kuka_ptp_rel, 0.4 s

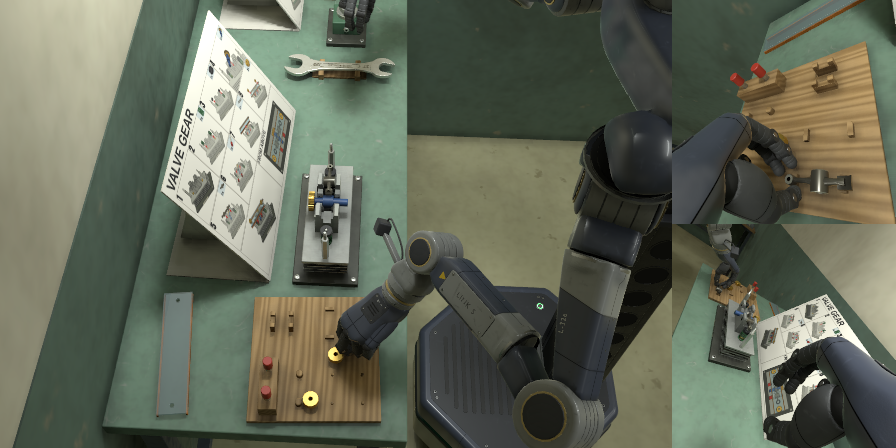R joints 77 55 -53 86 101 -98 -63, 431 -331 223, 12 27 -96, 37 88 29, 32, tips 15 24 124, 24 70 125, 6 70 125, -10 40 66, -21 39 59. L joints 70 56 -120 114 9 -83 95, 407 245 30, 0 0 -100, -84 -54 0, 17, tips 15 -31 124, 24 -62 126, 6 -63 125, -10 -40 66, -21 -40 59. Torso joints 666. Base. Camera 417 814 1217, 3 -56 -83, -100 -5 0

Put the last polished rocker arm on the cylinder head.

L: PTP_REL {A1 0.13, A2 0.02, A3 -0.12, A4 -0.07, A5 -0.05, A6 0.18, A7 0.00}
L: GRIP(6.6)
L: SET_thumb({thumb_x 0.0, thumb_y -4.1, thumb_z 0.0})
L: SET_index({index_x 0.1, index_y 6.9, index_z -0.9})
L: SET_middle({middle_x 0.0, middle_y 3.9, middle_z 0.0})
